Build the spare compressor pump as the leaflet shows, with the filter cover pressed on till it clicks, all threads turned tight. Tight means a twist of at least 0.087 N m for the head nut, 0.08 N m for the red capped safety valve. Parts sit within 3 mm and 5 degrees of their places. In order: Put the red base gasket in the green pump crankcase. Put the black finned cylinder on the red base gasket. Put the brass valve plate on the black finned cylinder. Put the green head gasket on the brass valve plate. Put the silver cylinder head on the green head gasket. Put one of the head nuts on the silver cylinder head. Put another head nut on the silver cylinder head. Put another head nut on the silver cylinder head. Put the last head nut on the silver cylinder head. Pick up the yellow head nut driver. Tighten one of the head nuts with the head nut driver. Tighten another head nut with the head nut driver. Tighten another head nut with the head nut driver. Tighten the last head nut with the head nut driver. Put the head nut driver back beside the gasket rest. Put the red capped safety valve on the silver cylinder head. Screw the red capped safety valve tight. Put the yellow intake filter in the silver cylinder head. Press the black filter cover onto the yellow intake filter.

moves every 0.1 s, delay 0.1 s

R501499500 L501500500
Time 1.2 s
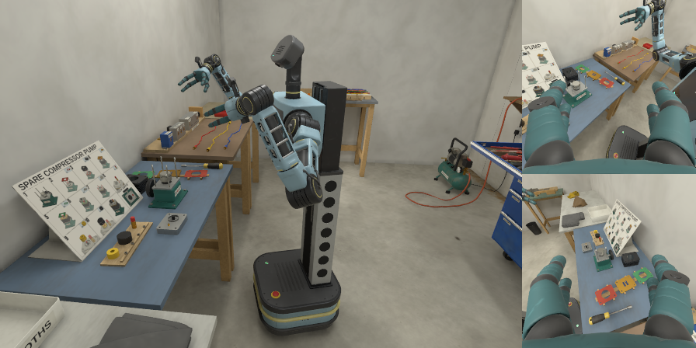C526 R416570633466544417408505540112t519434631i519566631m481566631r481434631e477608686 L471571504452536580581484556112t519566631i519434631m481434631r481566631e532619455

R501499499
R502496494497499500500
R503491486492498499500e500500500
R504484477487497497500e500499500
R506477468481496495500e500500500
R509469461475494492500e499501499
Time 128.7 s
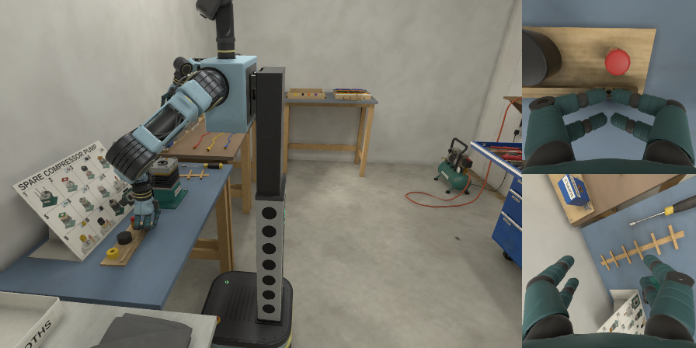C526 R392595623466593514583537458093t518445631i519555631m481555631r481445631e473548660 L396675486500600500505500600003t519509609i519490609m481491609r481509609e420579426

Lt500498498i500503498m500501498r500499498
Lt500496498i500505497m500502497r500498497
L501499500
L501496500
L501494500
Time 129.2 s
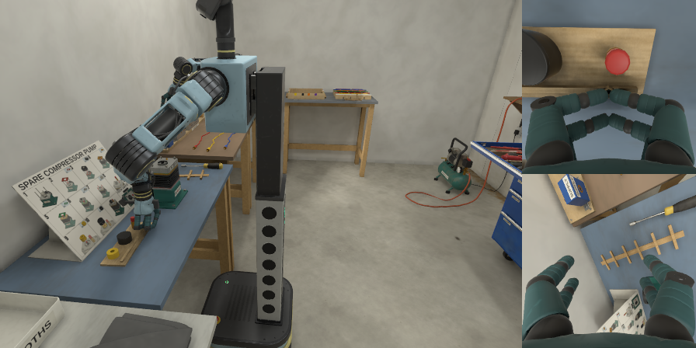C526 R392595623466593514583537458093t518445631i519555631m481555631r481445631e473548660 L396674486500600500505500600001t519508608i519491608m481493608r481507608e420579426

L500490500i500503499
L501491500
L501494499
hold
hold
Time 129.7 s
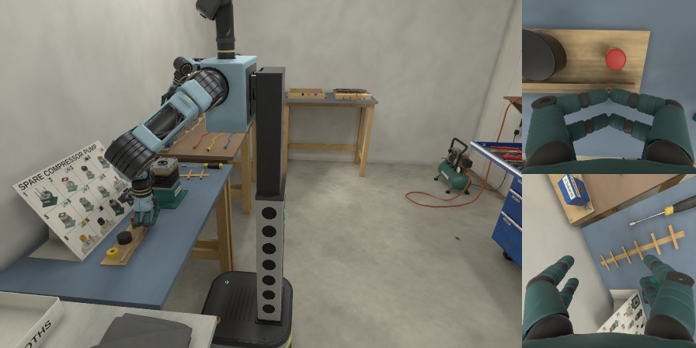C526 R392595623466593514583537458093t518445631i519555631m481555631r481445631e473548660 L396671486500600500505500600001t519508608i519491608m481494608r481507608e420578425

hold
L500491506500497500500
L500481513500493500500
L500469521500488500500
L499460527500485500500
L499451534500482500500
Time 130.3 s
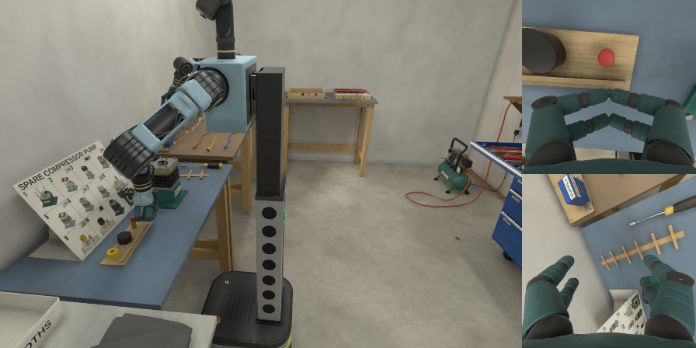C526 R392595623466593514583537458093t518445631i519555631m481555631r481445631e473548660 L395666490500600500497500600001t519508608i519491608m481494608r481507608e419578425

L499445539500480500500
L499442543500478500500
L499443547500476500500
L499448553500474499500e468502543
L498456560500473499500
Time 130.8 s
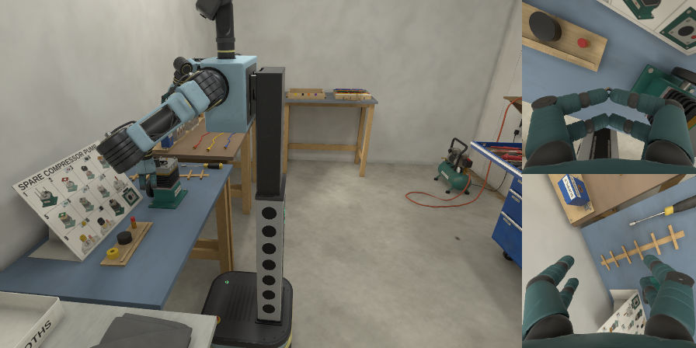C526 R392595623466593514583537458093t518445631i519555631m481555631r481445631e473548660 L394642508499600500466500594001t519508608i519491608m481494608r481507608e411577433

L497467566500473500500
L497477570500472500500
L498487573501472500500
L498494574501470500500
L499498571501465501500
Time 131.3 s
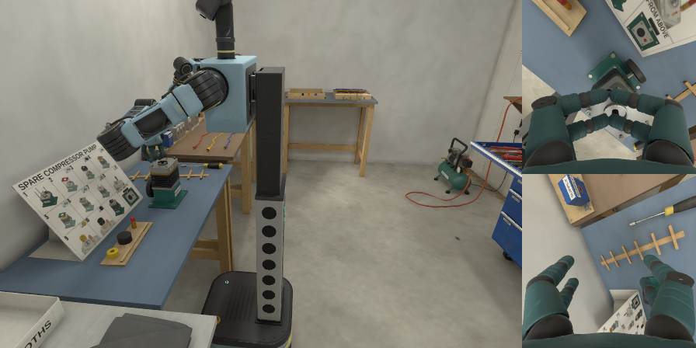C526 R392595623466593514583537458093t518445631i519555631m481555631r481445631e473548660 L393628537500600499430501571001t519508608i519491608m481494608r481507608e398580462

L499499563501460501500
L499499543501459501500
L500500522501462501500
L500502506501469501500
L500503499501477501500
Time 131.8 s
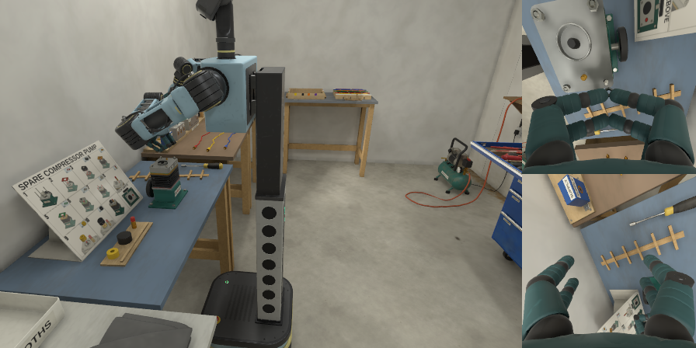C526 R392596623466593514583537458093t518445631i519555631m481555631r481445631e473548660 L392627562501600499402501521001t519508608i519491609m481494608r481507608e399582487

L500503498501487501500
L501504499
L501504499
L501504499
hold
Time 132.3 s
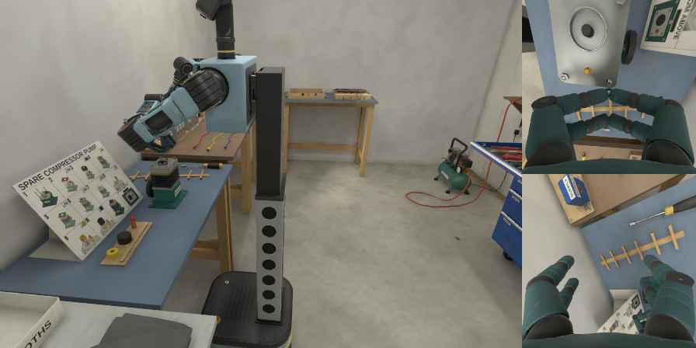C526 R392595623466593514583537458093t518445631i519555631m481555631r481445631e473548660 L392629562500600500400500500001t519508608i519491609m481494608r481507608e401583487

L500502499
hold
hold
hold
L501503496
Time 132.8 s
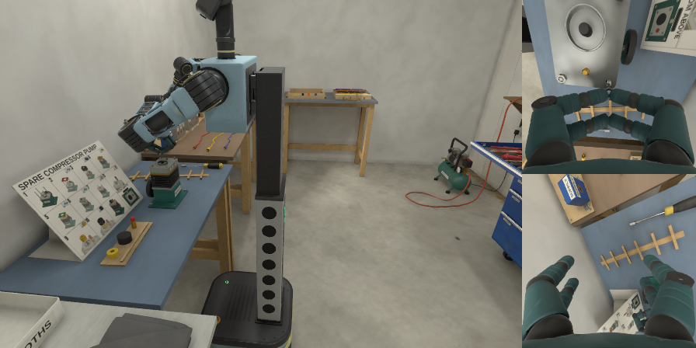C526 R392595623466593514583537458093t518445631i519555631m481555631r481445631e473548660 L391630562500600500400500500001t519508608i519491609m481494608r481507608e401584487

L500506494500499500500
L500506494
L500505496
L501504498
L501503499
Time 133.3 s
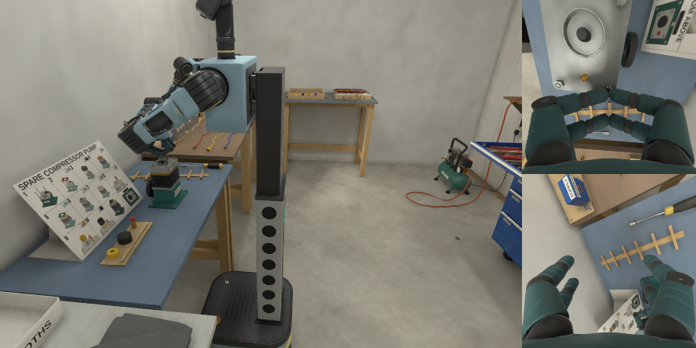C526 R392595623466593514583537458093t518445631i519555631m481555631r481445631e473548660 L391632561500600500400500500001t519508608i519491608m481494608r481507608e401585485

L501502499
Lt500498499m500502499r500498499
Li500504498
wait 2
R506508500498504500500t500511500i500488500m500489500r500511500 Lt500499499i500502498m500501499r500499499
R511518501496508499500r500512500 Lt500500499i500500499m500500499r500500499
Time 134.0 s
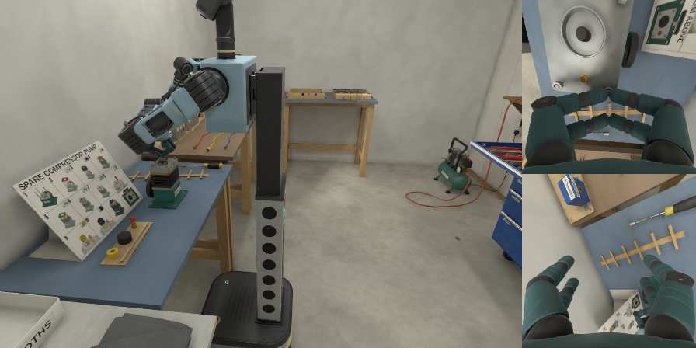C526 R393596623466593514583537458092t518446631i519554631m481554631r481446631e473548660 L391633561500600500400500499001t519508608i519491609m481494608r481507608e401585485

R518531503493514497500t500511500i500489500m500489500r500511500 Lt500502500i500498500m500498500r500502500
R524540504492518496500t500511500i500489500m500489500r500511500 L501499499t500505500i500495500m500496500r500504500
R529549505491522496500t500511500i500489500m500489500r500511500 Lt500509501i500491501m500490501r500510501
R533555505490525495500t500511500i500489500m500489500r500511500 L501497499t500508501i500493500
R536560506490527495500t500503499i500495499m500496499r500505499 L501493498501500500500m500493501r500507501
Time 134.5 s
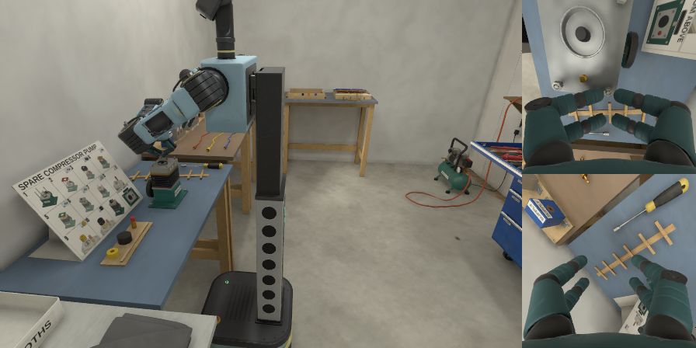C526 R402613625473596511570527434055t518465631i519536631m481537632r481463631e479548659 L391633561500600500400500500013t519515608i519485609m481487608r481513608e401585485

R537562506491527495500t500510498i500484497m500484497r500516497 L500488495501500501500i500498500
R537562506493527495500t500504499i500495499m500495499r500505499 L498485488503500504500
R537562506493527495500t500512498i500484497m500483497r500516497 L496482479506500507500
R536560506493529495500t500497501i500505501m500504501r500496501 L494478468509500510500
R534556505493532494500 L493475459511500513500
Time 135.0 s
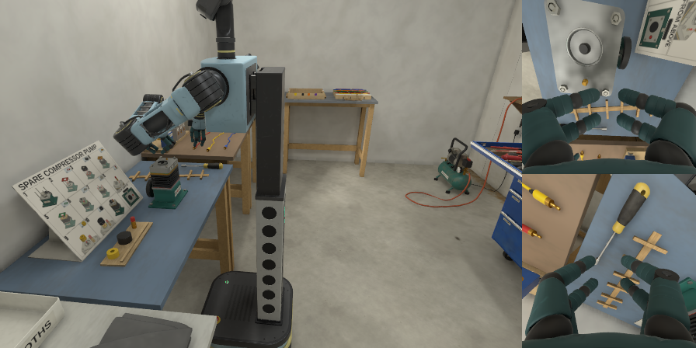C526 R418641628485599507537512408029t518477630i519522629m481522629r481478629e483548659 L390627557494600505400494499019t519518609i519482609m481482609r481518609e400584480

R527544504493532492500 L491472452510500514500e504497441
R519533503493530491500 L490469448508500513500
R512523502495524493500 L489468446504500510500
R507518501497517495500 L489468445501500508500
R504513500499509497500 L488467446499499506500
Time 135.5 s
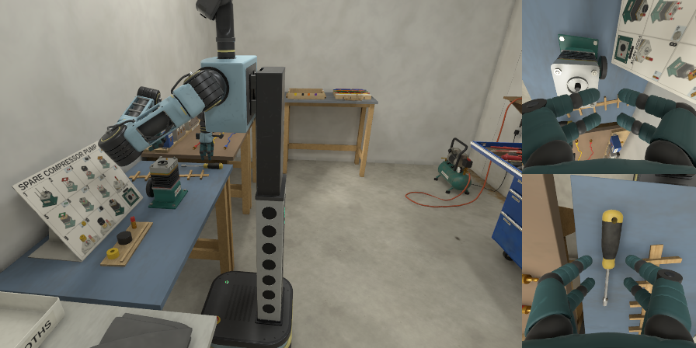C526 R428659630498600501494501400044t518470631i519530631m481530631r481471631e478552659 L385613535475595518403475498019t519518609i519482609m481482609r481518609e401582454

R502508499 L488467446498499505500
R501505499 L489469449497499505500
R501503499 L490472452497499504500
L491476460498499503500
R501501500 L493481468498500502500
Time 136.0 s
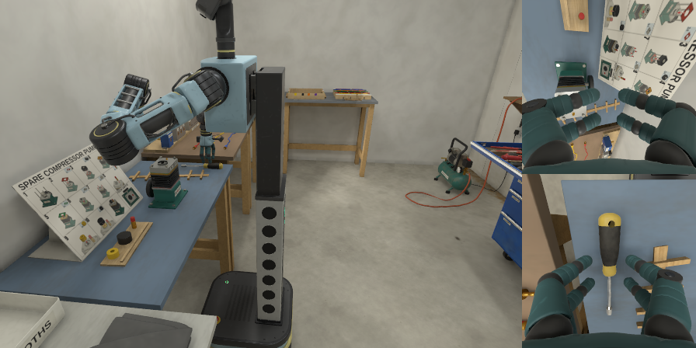C526 R428663630500600500489500401044t518470631i519530631m481530631r481471631e475554659 L380600513467593515405468497019t519518609i519482609m481482609r481518609e408572434

L496488481
L499495491499500501500
hold
hold
hold
